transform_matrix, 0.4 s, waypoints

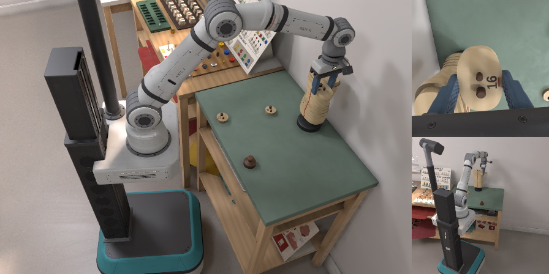R 676 44 291, 0 0 -100, -95 -31 0, 54. Base. Camera 183 -897 1156, 6 65 -76, 100 -8 1
matrix: 0.313 -0.950 0.004 0.676 -0.950 -0.313 -0.004 0.044 0.005 -0.003 -1.000 0.291; gripper: 0.054
base: 0.000 0.000 0.000

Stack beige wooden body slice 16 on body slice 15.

matrix: 0.297 -0.955 -0.001 0.713 -0.955 -0.297 -0.003 0.125 0.003 0.002 -1.000 0.324; gripper: 0.043
